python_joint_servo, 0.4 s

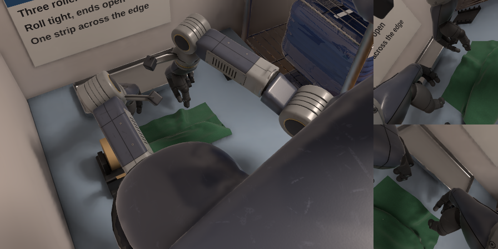R joints -17 47 -12 55 3 -86 22, 568 -4 900, -37 -2 -93, 93 7 -37, 12, tips 15 28 124, 15 65 125, 6 44 74, -10 41 66, -22 39 59. L joints -12 28 17 82 14 -79 -36, 566 139 913, 0 0 -100, -85 53 0, 36, tips 15 -21 124, 24 -73 125, 6 -72 126, -10 -40 66, -21 -39 60. Torso joints 660. Base. Camera -54 265 1643, 57 -25 -78, -44 -90 -3
right.servo_j([-0.294, 0.816, -0.203, 0.954, 0.051, -1.504, 0.383])
right.gripper.move(0.012)
right.move_thumb(0.015, 0.028, 0.124)
right.move_index(0.015, 0.065, 0.125)
right.move_middle(0.006, 0.044, 0.074)
right.move_ring(-0.010, 0.041, 0.066)
right.move_little(-0.022, 0.039, 0.059)
left.servo_j([-0.204, 0.483, 0.288, 1.440, 0.237, -1.376, -0.626])
left.gripper.move(0.036)
left.move_thumb(0.015, -0.021, 0.124)
left.move_index(0.024, -0.073, 0.125)
left.move_middle(0.006, -0.072, 0.126)
left.move_ring(-0.010, -0.040, 0.066)
left.move_little(-0.021, -0.039, 0.060)
torso.move(0.660)
base.move(0.000, 0.000, 0.000)

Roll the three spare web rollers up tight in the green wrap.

right.servo_j([-0.311, 0.868, -0.195, 0.832, 0.058, -1.477, 0.397])
right.move_index(0.015, 0.066, 0.125)
right.move_middle(0.006, 0.044, 0.075)
right.move_little(-0.021, 0.039, 0.060)
left.gripper.move(0.037)
left.move_ring(-0.010, -0.040, 0.065)
